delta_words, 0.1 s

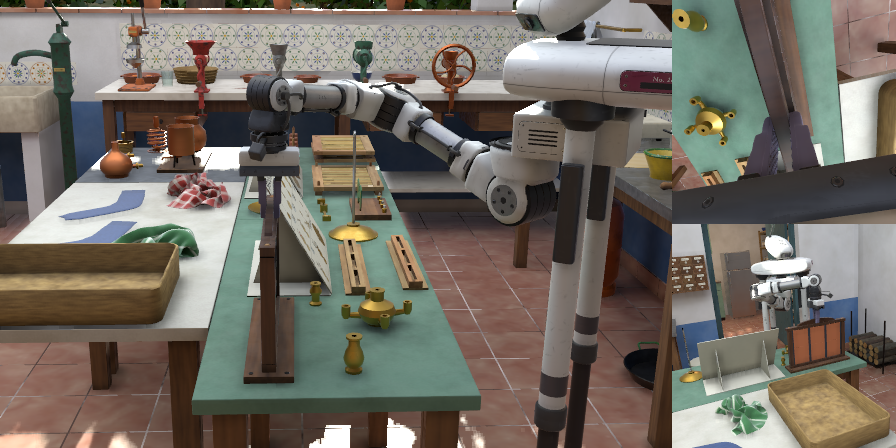R -122 425 1547, 0 100 0, -100 0 -5, 13. Base. Camera 690, 0 28 96, 100 -1 0

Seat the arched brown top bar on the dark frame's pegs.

R down 5 close 13 B500500500
